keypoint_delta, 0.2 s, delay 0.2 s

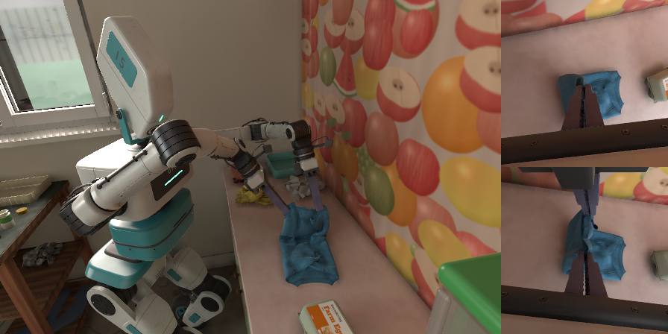R 72 544 814, 57 81 -12, 0 -14 -99, 4. L 185 544 816, 22 93 -30, 0 -31 -95, 4. Base. Camera 701, -3 43 90, 100 8 0

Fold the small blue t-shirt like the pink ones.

R501500514499499501501500510 L500500520504498498502501506 B500500486
